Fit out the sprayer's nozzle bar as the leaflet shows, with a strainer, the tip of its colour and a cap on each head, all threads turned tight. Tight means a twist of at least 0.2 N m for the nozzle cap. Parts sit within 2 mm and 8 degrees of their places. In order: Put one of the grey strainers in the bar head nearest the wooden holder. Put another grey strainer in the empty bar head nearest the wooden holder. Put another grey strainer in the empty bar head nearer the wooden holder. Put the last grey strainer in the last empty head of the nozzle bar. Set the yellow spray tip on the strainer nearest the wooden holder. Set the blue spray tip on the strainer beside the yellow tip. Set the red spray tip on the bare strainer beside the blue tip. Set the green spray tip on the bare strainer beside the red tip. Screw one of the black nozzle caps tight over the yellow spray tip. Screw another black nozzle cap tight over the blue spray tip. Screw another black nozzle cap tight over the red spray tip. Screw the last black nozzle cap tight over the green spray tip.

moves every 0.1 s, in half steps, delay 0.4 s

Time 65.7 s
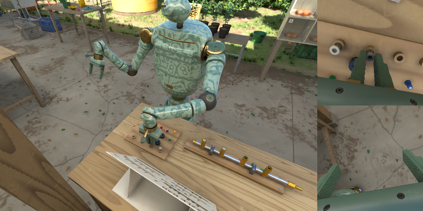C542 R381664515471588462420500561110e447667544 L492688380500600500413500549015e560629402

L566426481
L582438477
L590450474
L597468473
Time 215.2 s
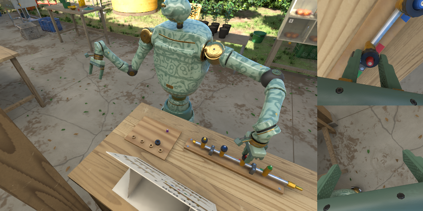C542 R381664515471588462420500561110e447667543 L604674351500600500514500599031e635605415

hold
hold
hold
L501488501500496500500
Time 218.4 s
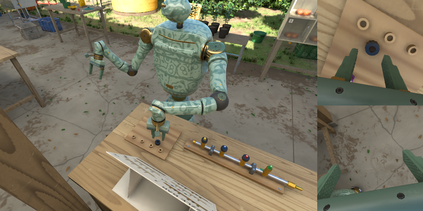C542 R381664515471588462420500561110e447667543 L501683386500600500403500524043e572625398

hold
L501514501
L501530501
L501540501
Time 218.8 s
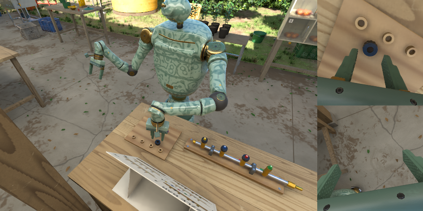C542 R381664515471588462420500561110e447667543 L501684386500600500403500523043e572626398

L500538500
L500528500
L501518501
hold
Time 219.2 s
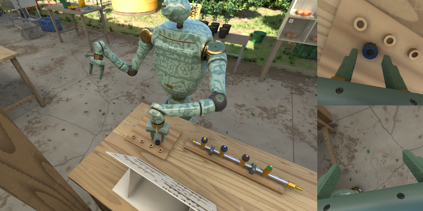C542 R381664515471588462420500561110e447667543 L501688386500600500403500523043e571628399

hold
hold
L500500500500500500481
hold
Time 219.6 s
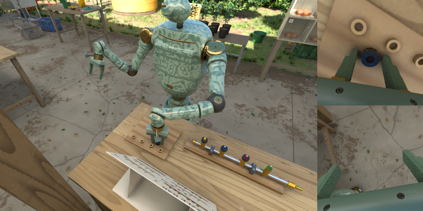C542 R381664515471588462420500561110e447667543 L501694386500600500403500523043e571631400

hold
hold
L500500500500500500494
hold
hold
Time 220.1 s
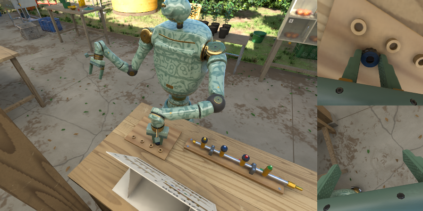C542 R381664515471588462420500561110e447667543 L501694386500600500403500523030e571631401

L501480501500492500500
L503458500500482500500
L513432496500474500500
L530416490500466500500
L551412483500462500500
L569418476501462499500
L585432469501462499500
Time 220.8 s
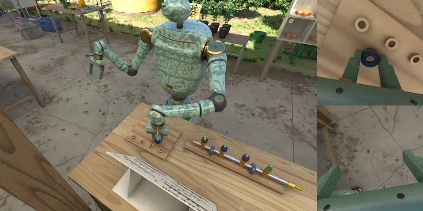C542 R381664515471588462420500561110e447667543 L501688386500600500401500514030e571629399

L595446464501462499500
L600466461500462500500
L605480460500464500500
L606492461501464499500
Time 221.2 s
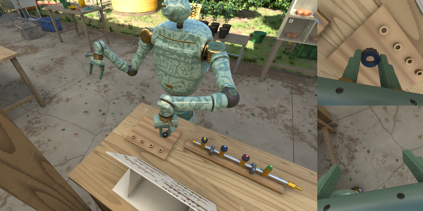C542 R381664515471588462420500561110e447667543 L513670382499600500401499487030e582618395

L607498460501462499500
L607500460500462500500
L606500461500462500500
L606498461500462500500
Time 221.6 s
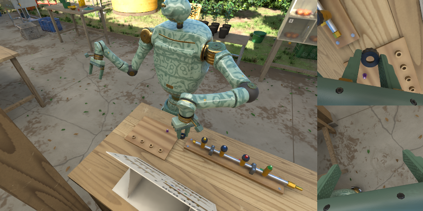C542 R381664515471588462420500561110e447667543 L534663374499600500408499460030e601611396

L606500461500464497500
L606500461500464497500
L605500460500462500500
L605498460500462500500
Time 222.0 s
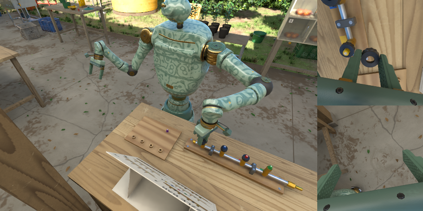C542 R381664515471588462420500561110e447667543 L557663365499600500423499436030e617608402

L607498460500464500500
L607500460499464499500
L605500460499462499500
L603500461499462499500
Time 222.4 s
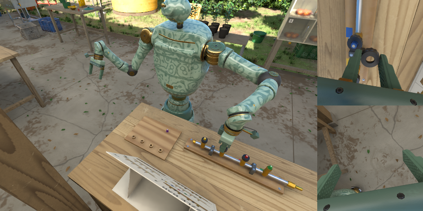C542 R381664515471588462420500561110e447667543 L580663357500600500444500417030e628605409

L603500461499464499500
L600502461500464500500
L595506464500464500500
L573508471499470499500
